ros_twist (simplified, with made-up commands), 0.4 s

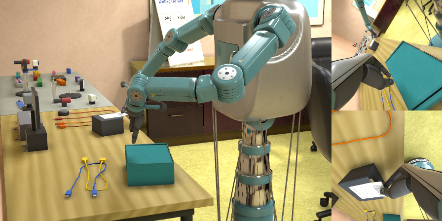R 412 -525 858, 72 67 -15, -26 7 -96, 0, tips 15 39 125, 17 51 125, 6 44 73. L 512 123 922, 16 -4 -99, 19 98 -1, 0, tips 15 -36 124, 16 -58 126, 6 -44 74. Base. Camera 889 1803 1416, -27 -93 -23, -96 28 -2

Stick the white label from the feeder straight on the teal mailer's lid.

right_twist: {linear: {x: -0.002, y: 0.000, z: 0.010}, angular: {x: 0.00, y: -0.01, z: 0.00}}
right_gripper: {position: 0.000}
right_thumb: {thumb_x: 0.000, thumb_y: 0.009, thumb_z: -0.003}
right_index: {index_x: 0.000, index_y: -0.005, index_z: -0.002}
right_middle: {middle_x: 0.000, middle_y: 0.000, middle_z: -0.006}
left_twist: {linear: {x: 0.000, y: 0.000, z: 0.000}, angular: {x: 0.00, y: 0.00, z: 0.00}}
left_gripper: {position: 0.000}
left_thumb: {thumb_x: 0.000, thumb_y: 0.000, thumb_z: 0.000}
left_index: {index_x: 0.000, index_y: 0.000, index_z: 0.000}
left_middle: {middle_x: 0.000, middle_y: 0.000, middle_z: 0.000}
cmd_vel: {linear: {x: 0.000, y: 0.000}, angular: {z: 0.000}}
